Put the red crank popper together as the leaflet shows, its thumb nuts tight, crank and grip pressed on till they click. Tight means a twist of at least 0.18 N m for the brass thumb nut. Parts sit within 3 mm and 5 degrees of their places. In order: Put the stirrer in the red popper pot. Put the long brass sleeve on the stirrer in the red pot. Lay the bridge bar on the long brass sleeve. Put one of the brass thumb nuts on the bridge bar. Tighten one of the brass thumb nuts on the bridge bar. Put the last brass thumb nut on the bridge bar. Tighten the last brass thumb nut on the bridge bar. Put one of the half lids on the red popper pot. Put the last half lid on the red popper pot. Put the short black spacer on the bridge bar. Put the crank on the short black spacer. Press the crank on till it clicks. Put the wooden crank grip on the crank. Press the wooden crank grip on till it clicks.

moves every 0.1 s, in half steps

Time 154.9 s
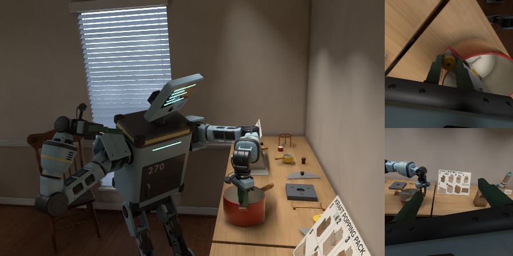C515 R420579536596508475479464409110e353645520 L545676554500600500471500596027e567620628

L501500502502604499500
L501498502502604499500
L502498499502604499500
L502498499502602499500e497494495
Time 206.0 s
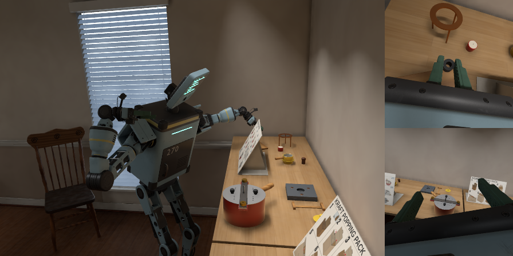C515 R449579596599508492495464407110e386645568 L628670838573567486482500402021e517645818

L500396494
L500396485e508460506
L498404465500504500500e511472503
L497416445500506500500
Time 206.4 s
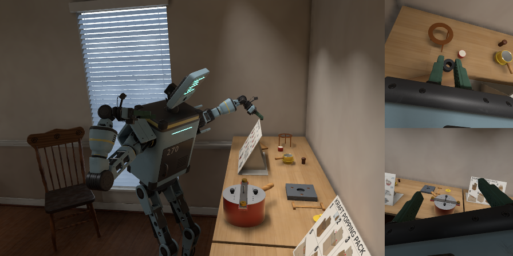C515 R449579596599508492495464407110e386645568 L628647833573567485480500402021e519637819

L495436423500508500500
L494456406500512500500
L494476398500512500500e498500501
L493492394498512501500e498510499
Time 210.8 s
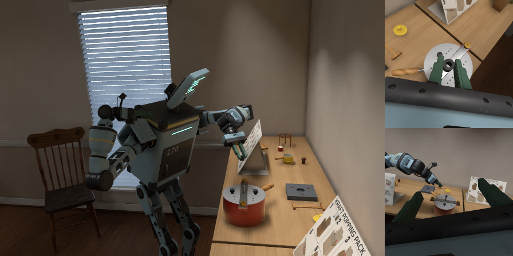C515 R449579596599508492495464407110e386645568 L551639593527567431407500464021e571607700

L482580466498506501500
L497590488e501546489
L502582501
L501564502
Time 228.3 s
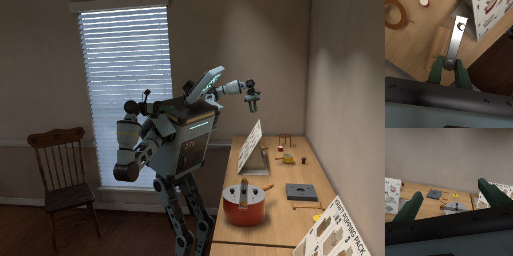C515 R474579617599508492495464407110e412645590 L609636830510598484405505469023e529601841

L490486391486492494500e491522505
L490486391486492494500e495518504
L491484393486492494500e499508502
L490482391486490494500e502502501
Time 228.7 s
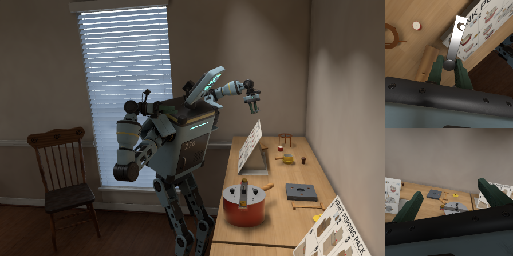C515 R474579618599508492495464407110e412645590 L606632806516596476408506462023e527603842

L490482391486490494500
L492484390486492494500
L492484390486492494500
L492482390486492494500
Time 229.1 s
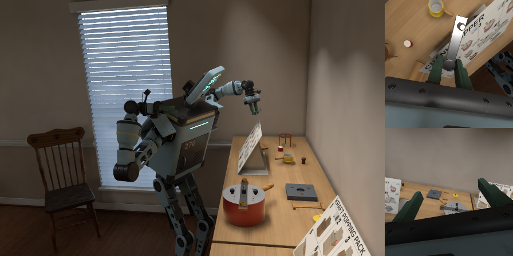C515 R474579618599508492495464407110e412645590 L604629782522592469411506456023e530602841

L492482390486492494500
L492482390486490494500
L490482391486490494500
L490482391486492494500e558490486
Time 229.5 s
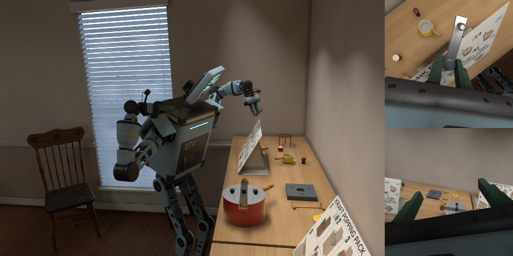C515 R474579617599508492495464407110e412645590 L601625758528588462414505449023e539598839

L493482392486492494500e565486480
L494482391485492492500e562470470
L492480390485492492500e564462463
L492480396486492494500e561458458
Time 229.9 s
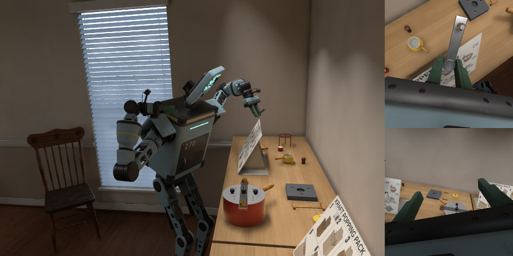C515 R474579618599508492495464407110e412645590 L599622735535583456418505443023e553592832

L493482402486492494500e549446451
L493482402486492494500e531426441
L492480398486492494500e520414430
L493480394486492494500e514414417
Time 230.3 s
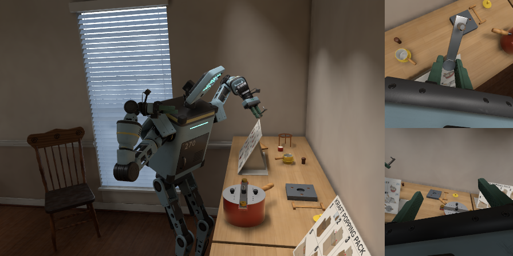C515 R474579618599508492495464407110e412645590 L597618714541577452422503438023e560575819

L493480392485492492500e508416409
L493480400486492494500e517438414
L493482417488494495500e528464428
L497488445491498496500e524484454
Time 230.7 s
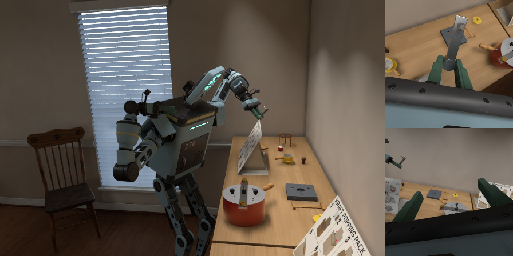C515 R474579617599508492495464407110e412645590 L595616694546572448425501434023e564561800

L502492477e512496482
Le504502499
L501498502
hold
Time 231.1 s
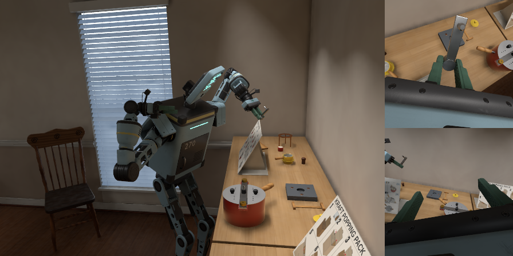C515 R474579618599508492495464407110e412645590 L595615693547571447425500434023e565561798

B502500495
B508500482
B517500465
B524500450
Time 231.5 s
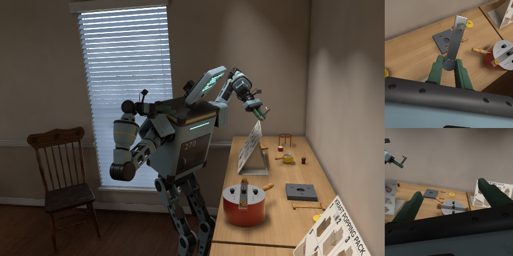C515 R470579615599507485488464407110e408645591 L596615681543570444420500440023e572561791

B529500439
B531499435
B530499436
B526499442
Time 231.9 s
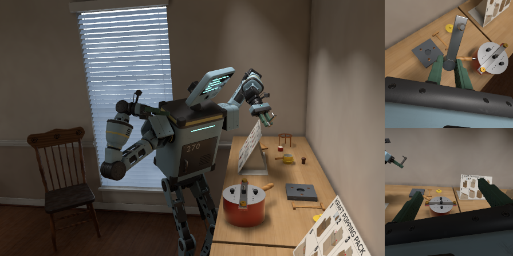C515 R460579608594508466471464411110e394645597 L596615648531571437410500456023e593561761

B521500453
B515500468
B507500485
hold
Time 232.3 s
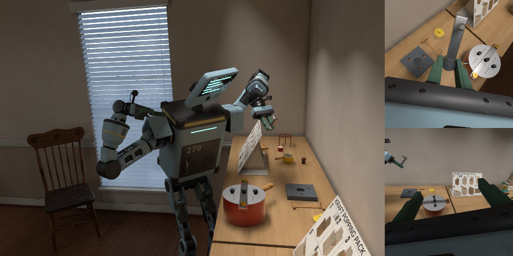C515 R455579606591508459464464414110e387645602 L594615635526571434407500464023e602561744

hold
hold
hold
hold
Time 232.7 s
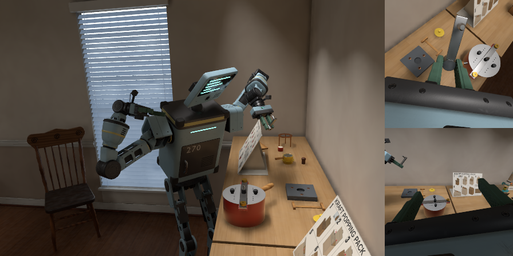C515 R455579607591508459464464414110e387645602 L594615636526571434407500463023e602561745

hold
hold
L508502514511500505500
L519504526523500508500
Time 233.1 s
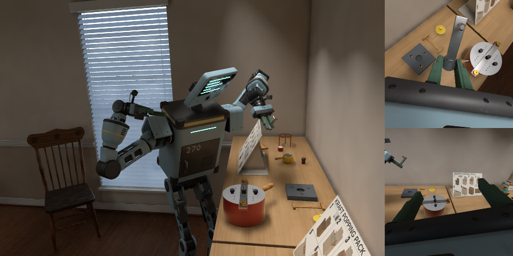C515 R455579607591508459464464414110e387645602 L595615637525573437407500463023e603561745

L524506534530502511500
L525506539534502513500
L525506541535502514500
L526504543535502514500
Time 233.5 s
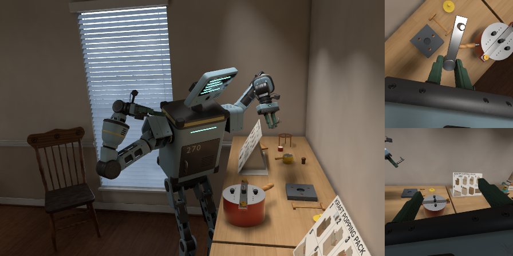C515 R455579607591508459464464414110e387645602 L601616646516590459406500465023e607565745

L526504543535502514500
L526504543535500514500
L528502542535500512500
L526500540535502512500
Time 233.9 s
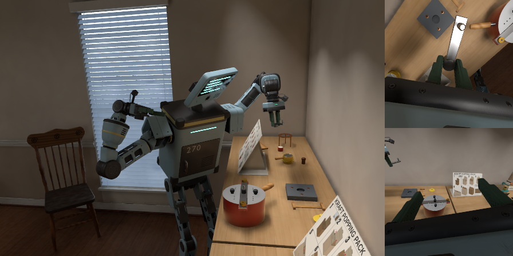C515 R455579607591508459464464414110e387645602 L607617656506599484406500466023e608566743

L521502536530502511500
L518500529523500508500
L510500517513500505500
hold
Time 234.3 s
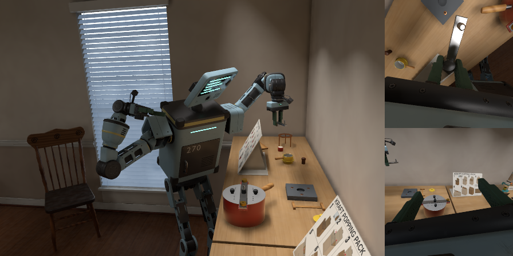C515 R455579607591508459464464414110e387645602 L610617661500600498406500467023e609565739

hold
hold
B500499497
B502495487
B504489472
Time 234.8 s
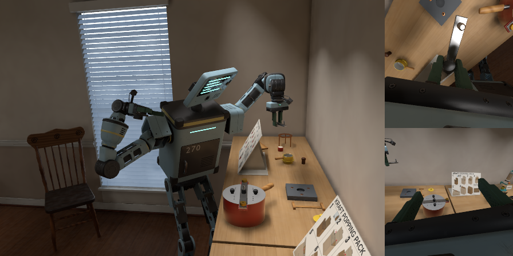C515 R452579607590508456462464415110e385645603 L608617657500600498405499469023e609565737

L498498497502500499500 B506483458
B508478446
B509474437
L499500499 B509472432
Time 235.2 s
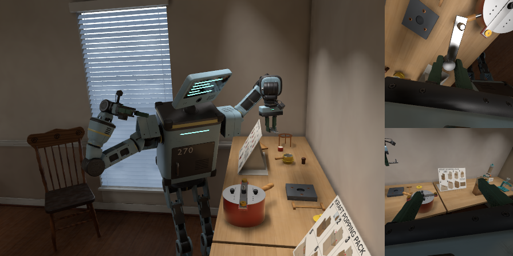C515 R429579607581508441447464423110e364645614 L591617629500600499401500486023e606565711

B509472429
B509472428
B509473431
B509475438
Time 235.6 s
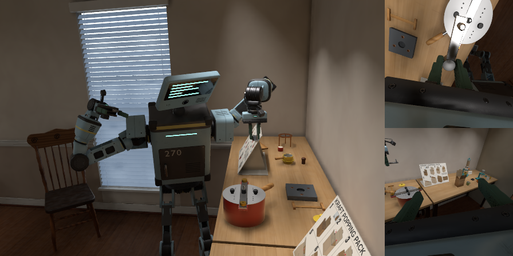C515 R400579613566508426432464436110e339645634 L564617600500600499400500507023e596565676

B508479447
B506483459
B503489472
B501495486
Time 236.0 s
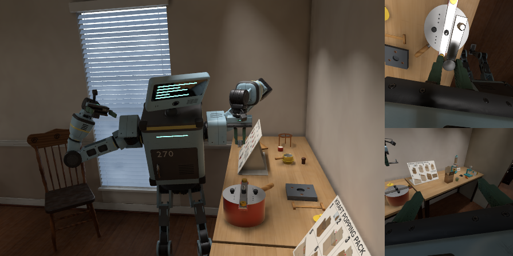C515 R386579619558508419425465444110e326645648 L547617587500600499402501519023e586565656

hold
L504500500499500502500
L503500499
hold
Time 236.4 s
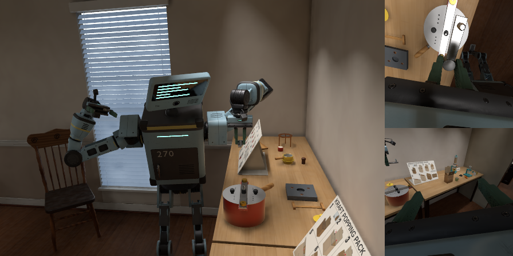C515 R387579619558508419425464444110e325645649 L548617587499600498402500519023e586565656

L497500501
hold
hold
L501530498
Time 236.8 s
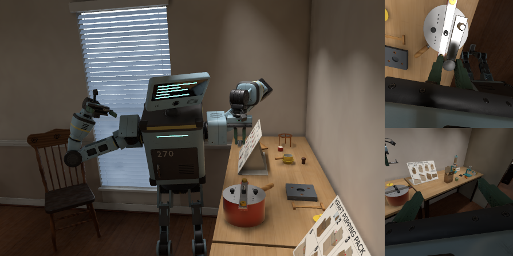C515 R386579619558508419425464444110e325645649 L548618587500600498402500519023e586565656

L501564498
L501586498
L502594496
L502600496
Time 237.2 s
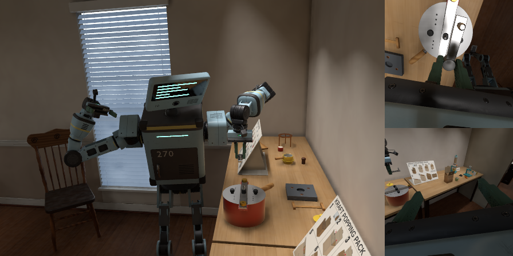C515 R386579619558508419425464444110e325645649 L548637587500600499402500519023e589570653

L502600496
L501596498
L501588498
L501574498
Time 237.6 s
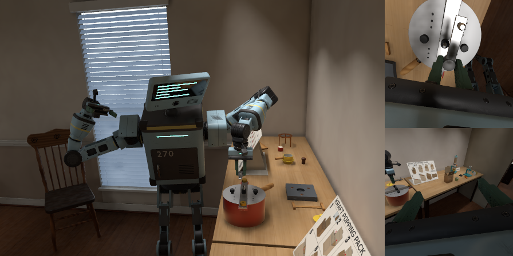C515 R386579619557508419425464444110e325645649 L548658587499600499402500519023e591575647

L500558500
L500532500
hold
hold
hold
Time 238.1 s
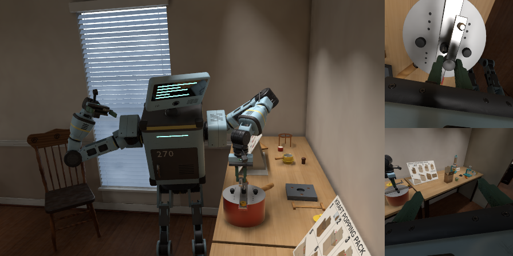C515 R386579619557508419425464444110e325645649 L548664587499600498402500519023e591576644

L500500500501498498500
L507502494
L516506483500500500500
L517508481
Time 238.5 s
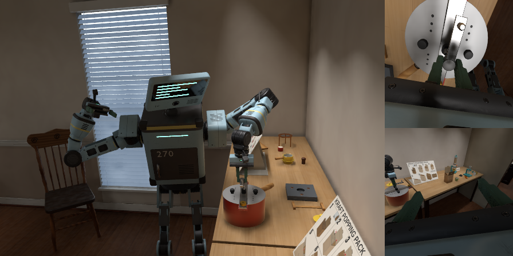C515 R386579619557508419425464444110e325645649 L549664586500600499402500518023e591577643

L510510491
L503512499
L499516502
L498516499
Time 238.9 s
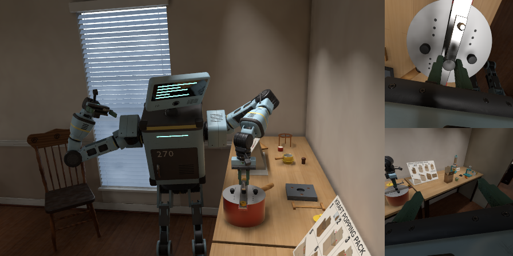C515 R386579619558508419425464444110e325645649 L551667584500600499402500518023e591578642

hold
hold
hold
hold
L500506500
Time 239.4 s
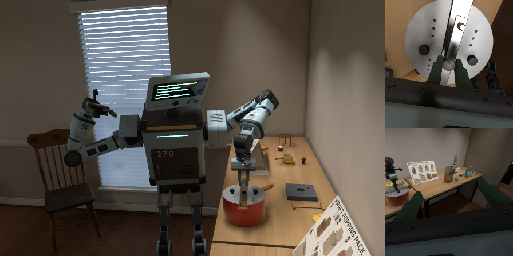C515 R386579619558508419425464444110e325645649 L551668584500600499402500518023e591578641

L500512500
L500514500
L500512500
L500508500
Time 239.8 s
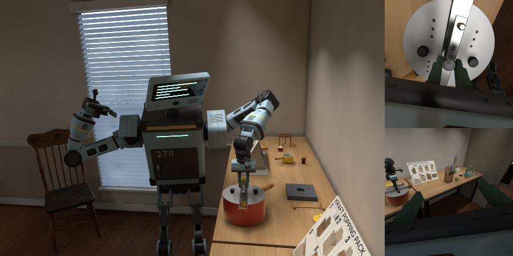C515 R386579619558508419425464444110e325645649 L551670584500600499402500518023e591579640

hold
hold
L500504500
L500502500500500500515
L500500500
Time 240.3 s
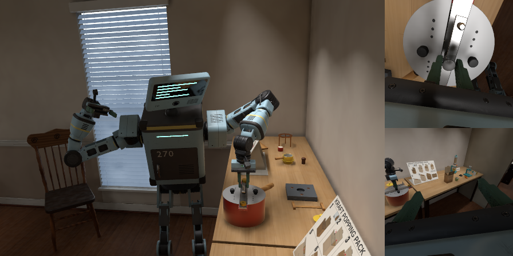C515 R386579619558508419425464444110e325645649 L551670584500600499402500518025e591579640

hold
hold
L500496500
L500480500
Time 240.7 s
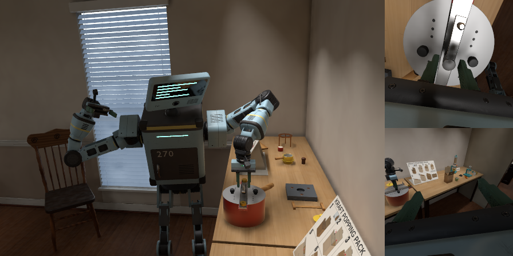C515 R386579619558508419425464444110e325645649 L551669584500600499402500518038e591579640

L500466500
L499474502
hold
hold
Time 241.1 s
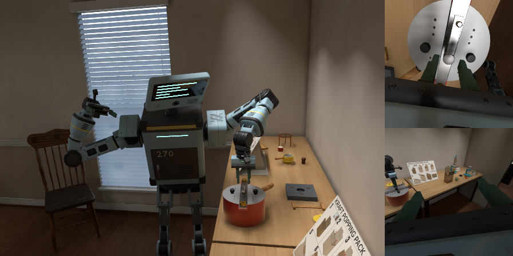C515 R386579619558508419425464444110e325645649 L551665584500600498402500518038e591577642

L500502500500500500468
hold
L500500500
hold
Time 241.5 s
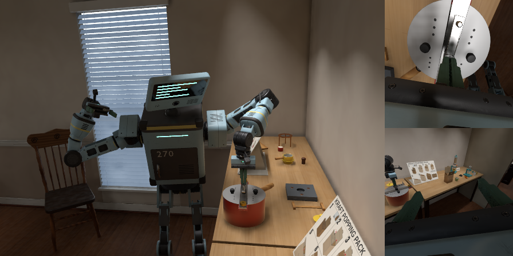C515 R386579619558508419425464444110e325645649 L551665584500600498402500518002e591577642

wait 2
L500502500
L500510500
L500518500
L502524501e504512491
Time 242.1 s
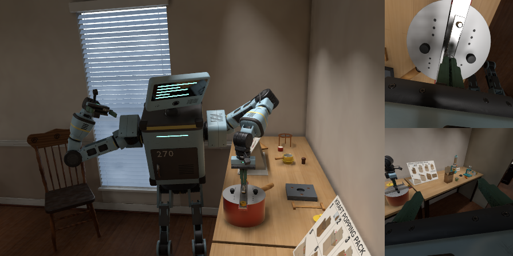C515 R386579619558508419425464444110e325645649 L551666584500600498402500518002e591577642

L502532501e506518487
L502532501e502512490
Le500510489
hold
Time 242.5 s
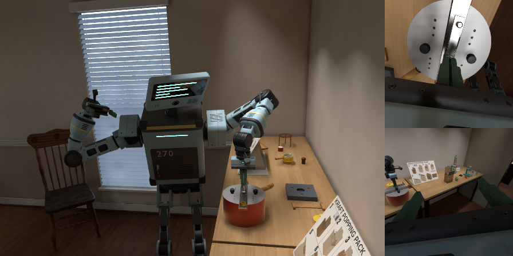C515 R386579619558508419425464444110e325645649 L551666584500600498402501518002e592578642

hold
L500514500
L500500500502500501536
L500498500
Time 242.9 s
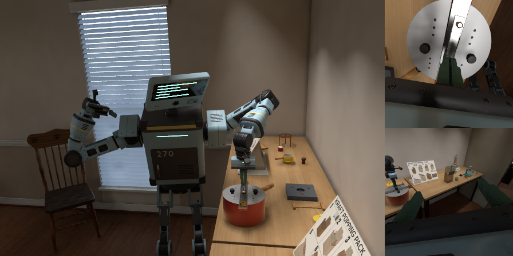C515 R386579619557508419425464444110e325645649 L551666584500600499402500518002e591578642

hold
L499498502
hold
hold
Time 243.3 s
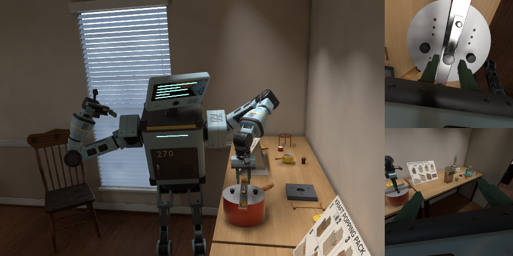C515 R386579619557508419425464444110e325645649 L551666584500600499402500518038e592578642

L501504498
L500518500
L500532500
L500524500
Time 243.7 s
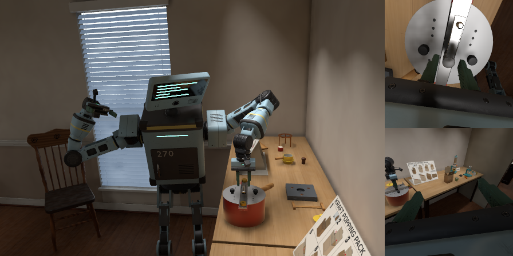C515 R386579619557508419425464444110e325645649 L551669584500600499402500518038e591579640

hold
hold
L500500500500498500462
hold
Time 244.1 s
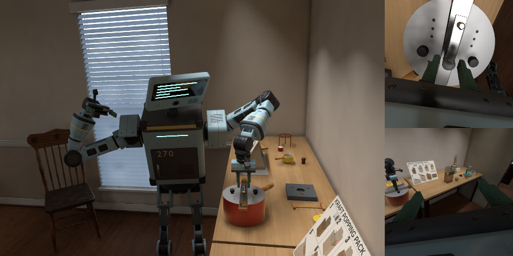C515 R386579619557508419425464444110e325645649 L551670584500600499402500518029e591579640

L500502500500500500500
L500502500
hold
L500496500
L500494500
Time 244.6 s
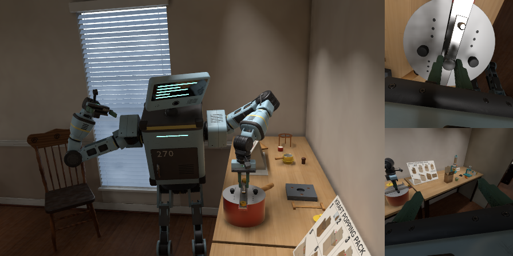C515 R386579619558508419425464444110e325645649 L551670584500600499402500518023e592579640

hold
L498494499
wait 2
L500500500
L500504500500500500523
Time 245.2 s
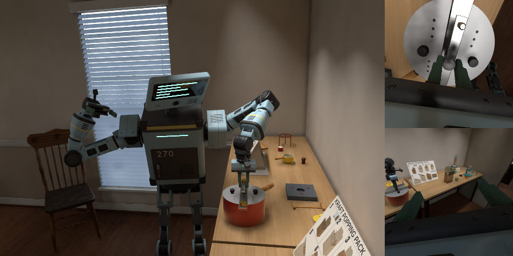C515 R386579619558508419425464444110e325645649 L551670584500600499402500518023e591579640

hold
L500502500
hold
hold
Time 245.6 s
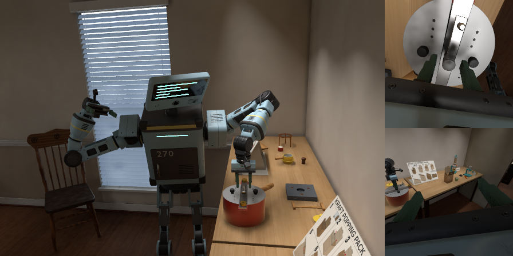C515 R386579619558508419425464444110e325645649 L551670584500600499402500518046e591579640

hold
hold
L500468500
L504438495496498500500
L520442474485492500500
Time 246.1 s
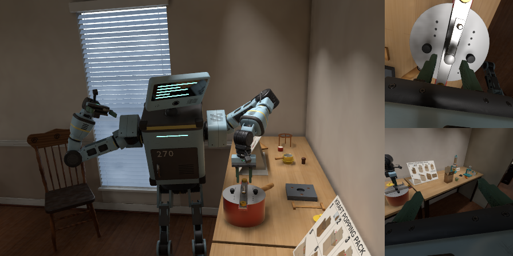C515 R386579619558508419425464444110e325645649 L552662582500600496401501516046e592577643

L537466455477486498503
L546488442473482497500
L547504438470480498500
L548508436469480497500
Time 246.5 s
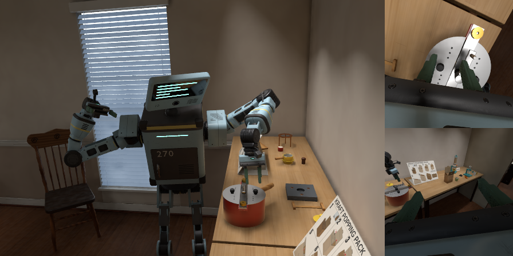C515 R386579619558508419425464444110e325645649 L562660570503597475400504502046e594578647

L547506438469480497505
L549506439469480497500
L549508439469480497500
L549508439469480497500
